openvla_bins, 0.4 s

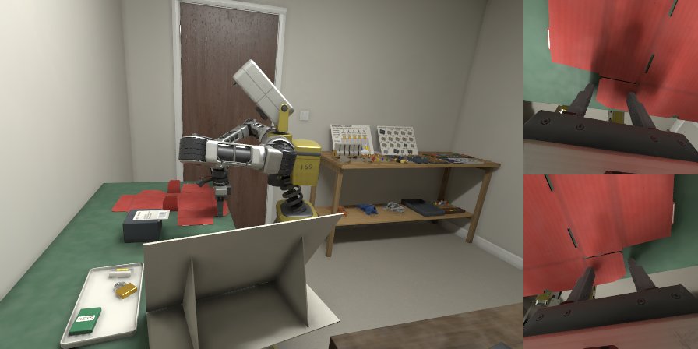R -249 61 1522, -4 98 22, -21 -22 95, 60. L -181 152 1223, -7 94 34, -21 -34 92, 60. Base. Camera 517, 6 -96 -28

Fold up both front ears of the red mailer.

129 135 124 128 128 128 138 127 133 136 128 128 128 139 128 128 128
